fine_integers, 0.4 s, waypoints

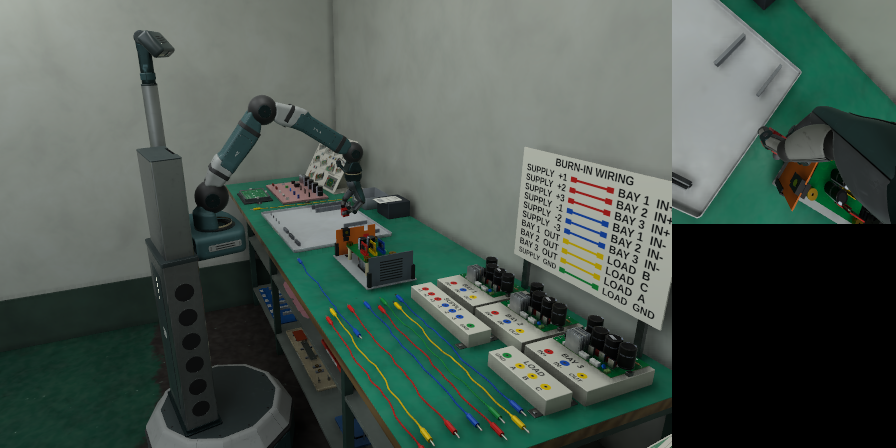R 528 -96 940, -58 16 -80, 77 -21 -60, 0, tips 57 54 111, 20 46 120, 5 35 74. Base. Camera -385 -1646 1527, 46 82 -33, 87 -50 -3
52771,-9612,93998,-20478,-15700,5245,0,5656,5421,11076,1975,4559,11986,549,3544,7426,0,0,0

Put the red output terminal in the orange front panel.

54591,-18387,93856,-20759,-15218,5094,0,5014,5676,11199,1985,4194,11799,548,3536,7426,-1,0,2
